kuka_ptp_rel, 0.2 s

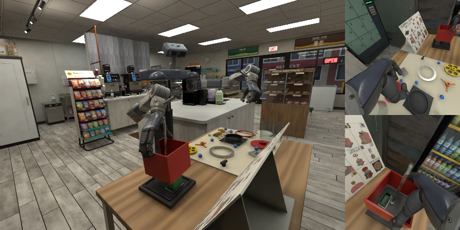R joints 69 69 -53 69 28 -82 70, 533 -623 1066, 33 7 -94, 15 -99 -2, 96, tips 15 -21 118, 21 115 118, 4 113 121, -13 112 118, -28 111 97. L joints 10 94 -72 43 105 -71 0, 626 -42 1160, -29 -30 -91, -76 65 3, 13, tips 17 -27 106, 18 -67 107, 6 -44 74, -10 -40 66, -21 -39 60. Torso joints 630. Base. Camera 941 -995 1314, -67 71 -22, 73 68 -4

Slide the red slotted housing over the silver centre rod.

R: PTP_REL {A1 0.10, A2 -2.15, A3 -0.91, A4 -0.02, A5 -1.78, A6 1.71, A7 0.32}
L: PTP_REL {A1 -0.06, A2 0.00, A3 -0.01, A4 -0.09, A5 0.00, A6 -0.01, A7 -0.03}
